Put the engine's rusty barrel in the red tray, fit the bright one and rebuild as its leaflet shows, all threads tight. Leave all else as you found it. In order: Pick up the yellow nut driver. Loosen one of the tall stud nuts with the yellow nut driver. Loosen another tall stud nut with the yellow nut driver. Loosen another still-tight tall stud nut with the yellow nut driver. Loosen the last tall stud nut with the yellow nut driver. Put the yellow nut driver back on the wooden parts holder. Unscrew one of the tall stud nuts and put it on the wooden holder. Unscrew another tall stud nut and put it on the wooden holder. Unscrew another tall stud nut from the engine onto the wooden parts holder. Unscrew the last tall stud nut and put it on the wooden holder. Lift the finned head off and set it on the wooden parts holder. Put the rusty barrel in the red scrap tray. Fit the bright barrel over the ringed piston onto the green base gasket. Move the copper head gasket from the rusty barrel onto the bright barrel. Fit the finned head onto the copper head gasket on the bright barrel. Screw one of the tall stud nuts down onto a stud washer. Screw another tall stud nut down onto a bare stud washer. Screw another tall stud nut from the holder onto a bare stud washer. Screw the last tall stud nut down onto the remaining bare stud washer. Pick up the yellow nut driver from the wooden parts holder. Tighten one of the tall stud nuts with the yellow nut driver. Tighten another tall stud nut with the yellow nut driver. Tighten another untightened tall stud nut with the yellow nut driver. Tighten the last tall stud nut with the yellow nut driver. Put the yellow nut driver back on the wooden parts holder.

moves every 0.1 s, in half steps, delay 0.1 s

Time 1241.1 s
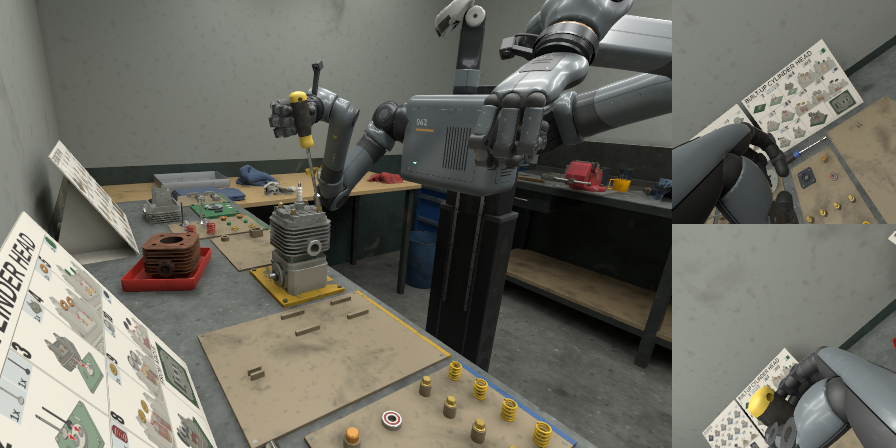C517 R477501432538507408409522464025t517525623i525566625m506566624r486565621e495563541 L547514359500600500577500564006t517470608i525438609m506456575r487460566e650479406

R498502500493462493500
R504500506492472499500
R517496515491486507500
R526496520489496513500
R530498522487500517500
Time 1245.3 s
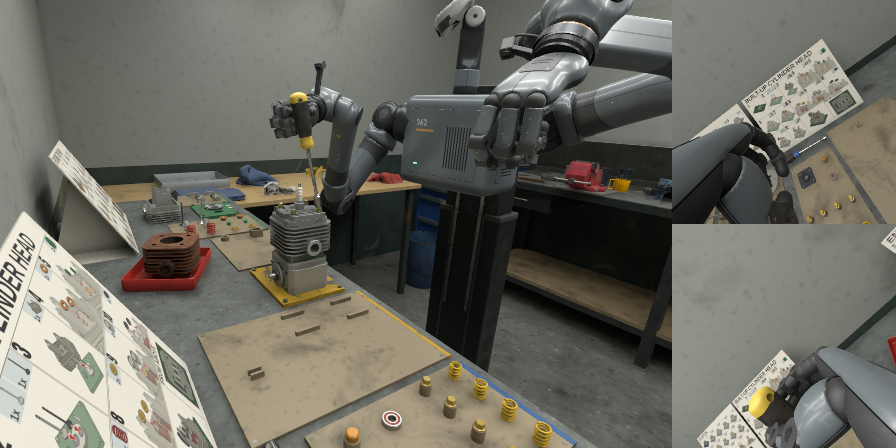C517 R478502431538507408409522464025t517525623i525566625m506567625r486565621e498565538 L547514359500600500577500564006t517470608i525438609m506456575r487460566e650479406

R498504502494464495500
R500502502494466497500
R511496509492478503500
R522494518489492511500
R528496522487500517500t507544479m500485493r499494498
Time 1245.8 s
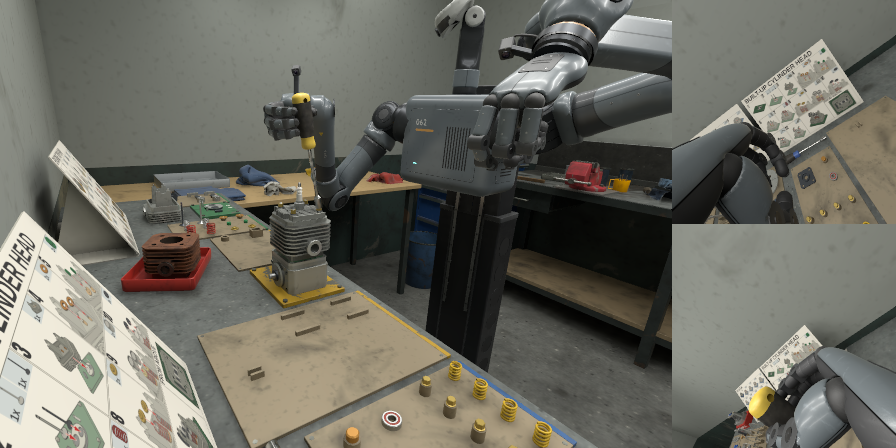C517 R479502432561501421422521441025t516525623i525566625m506567625r486566621e496564541 L546515359500600500577500564006t517470608i525438609m506456575r487460566e650479406

R528498522487500517500
R528498520487500515500
R524500518487500515500
R515500511
R504500506
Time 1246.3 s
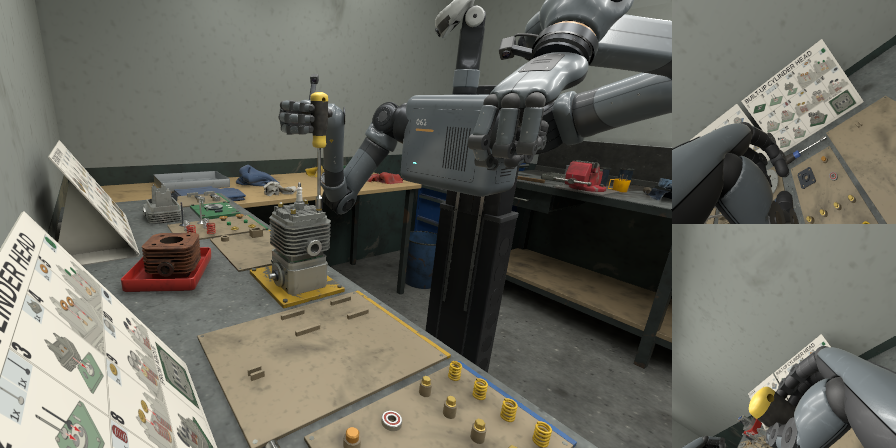C517 R486501438561501420420501439025t516525623i525566625m506567624r486565621e502568547 L546514359500600500577500564006t517470608i525438609m506456575r487460566e650479406

R500500502498500500500
hold
hold
hold
R502500500502510500500
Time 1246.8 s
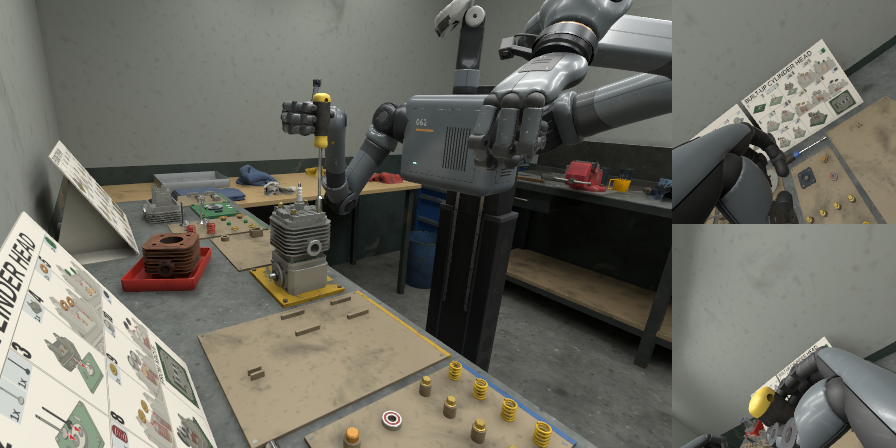C517 R487501438561500420420499439025t516525623i525566625m506567624r486565621e503569548 L546514359500600500577500564006t517470608i525438609m506456575r487460566e650479406

R504500502500522500500
R506500503500528500500
R506498503500528500500
R504498502500528500500
R504500502500528500500e533512483
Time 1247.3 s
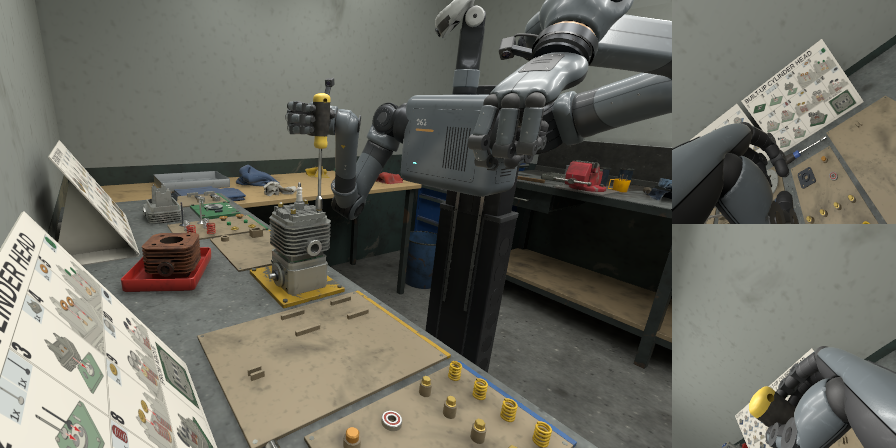C517 R487502439542501409409499458025t516525623i525566625m506567624r486565621e513573543 L547514359500600500577500564006t517470608i525438609m506456575r487460566e650479406

R504500502500528500500e519506492
R506500501500528500500t507544479m500485494r499495499e510504495
R506500501498528500500e506502496
R504500500498528500500e501500492
R504500500500528500500r499494498e497498490
